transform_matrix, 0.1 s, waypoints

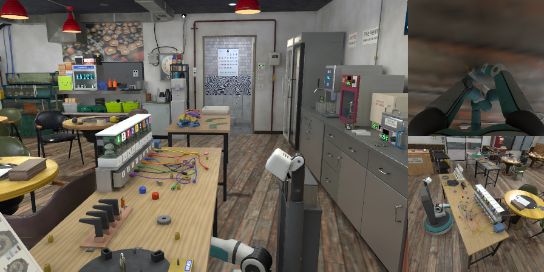R 596 -176 26, 1 0 -100, 84 54 1, 39, tips 0 28 100, 15 -4 145, 16 22 108, -16 22 109, -14 -4 144. Base. Camera 141 1248 1418, 11 -97 -21, -99 -12 -1
matrix: -0.537 0.844 0.007 0.596 0.844 0.537 0.002 -0.176 -0.002 0.007 -1.000 0.026; gripper: 0.039; thumb: 0.000 0.028 0.100; index: 0.015 -0.004 0.145; middle: 0.016 0.022 0.108; ring: -0.016 0.022 0.109; little: -0.014 -0.004 0.144
base: 0.000 0.000 0.000

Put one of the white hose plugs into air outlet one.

matrix: -0.558 0.830 0.001 0.569 0.830 0.558 0.002 -0.193 0.001 0.002 -1.000 0.020; index: 0.010 -0.003 0.142; little: -0.009 -0.003 0.142
